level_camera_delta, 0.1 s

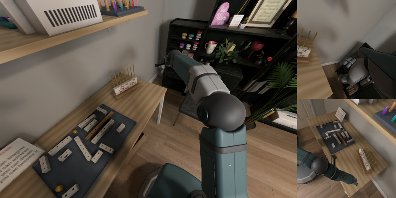R 94 408 660, -8 96 28, -7 -28 96, 37, tips 15 21 124, 24 72 125, 6 73 125. Base. Head 35 49. Camera 1437, 0 75 66, 100 0 0

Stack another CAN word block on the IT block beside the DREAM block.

R500500500500500500501t501500500i500500500m500500500 B439500500
